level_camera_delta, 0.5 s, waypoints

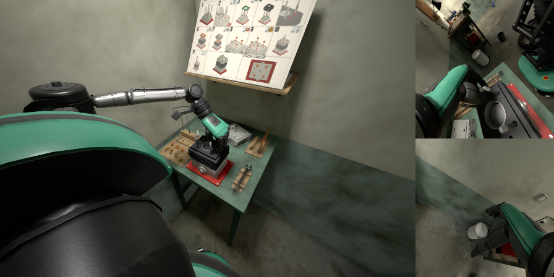R 561 150 -145, 0 100 0, 70 0 71, 96, tips 15 -12 123, 21 106 124, 4 106 125, -13 107 122, -28 104 102. L 20 392 379, 5 100 -2, -76 4 65, 0, tips 15 -37 124, 16 -55 126, 7 -44 68, -10 -42 60, -22 -40 54. Base. Head 45 39. Camera 553, -3 66 75, 100 4 0

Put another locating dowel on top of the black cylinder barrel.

R500500500 L499503500499500499501t501494498i501506498m500500500r500500500l501500500 B500500500 E500500
